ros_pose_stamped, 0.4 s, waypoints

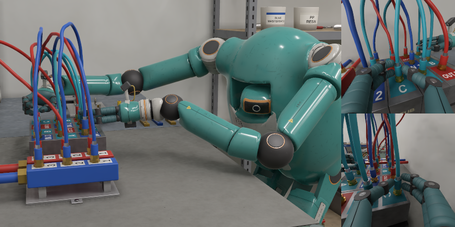R 721 -298 127, 58 80 -15, 82 -57 7, 13, tips 0 -16 144, 12 14 146, -12 14 146. L 652 -125 126, 82 -56 -10, -57 -81 -14, 13, tips 0 16 144, 12 -15 146, -12 -14 146. Base. Camera 1228 1014 395, -59 -78 -20, -80 60 0
right_pose: {position: {x: 0.7212, y: -0.2981, z: 0.1275}, orientation: {x: -0.662, y: -0.372, z: -0.589, w: 0.275}}
right_gripper: {position: 0.0130}
right_thumb: {thumb_x: 0.0000, thumb_y: -0.0161, thumb_z: 0.1443}
right_index: {index_x: 0.0115, index_y: 0.0141, index_z: 0.1458}
right_middle: {middle_x: -0.0115, middle_y: 0.0139, middle_z: 0.1461}
left_pose: {position: {x: 0.6520, y: -0.1250, z: 0.1257}, orientation: {x: 0.692, y: -0.268, z: 0.653, w: 0.153}}
left_gripper: {position: 0.0133}
left_thumb: {thumb_x: 0.0000, thumb_y: 0.0158, thumb_z: 0.1441}
left_index: {index_x: 0.0115, index_y: -0.0150, index_z: 0.1457}
left_middle: {middle_x: -0.0115, middle_y: -0.0141, middle_z: 0.1456}
base: {forward: 0.0000, left: 0.0000, turn_left: 0.000}

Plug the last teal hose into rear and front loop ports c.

right_pose: {position: {x: 0.7210, y: -0.2983, z: 0.1275}, orientation: {x: -0.662, y: -0.372, z: -0.589, w: 0.276}}
right_gripper: {position: 0.0228}
right_thumb: {thumb_x: 0.0000, thumb_y: -0.0213, thumb_z: 0.1455}
right_index: {index_x: 0.0115, index_y: 0.0193, index_z: 0.1462}
right_middle: {middle_x: -0.0115, middle_y: 0.0191, middle_z: 0.1465}
left_pose: {position: {x: 0.6517, y: -0.1249, z: 0.1255}, orientation: {x: 0.692, y: -0.268, z: 0.653, w: 0.154}}
left_gripper: {position: 0.0229}
left_thumb: {thumb_x: 0.0000, thumb_y: 0.0203, thumb_z: 0.1454}
left_index: {index_x: 0.0115, index_y: -0.0201, index_z: 0.1464}
left_middle: {middle_x: -0.0115, middle_y: -0.0205, middle_z: 0.1464}
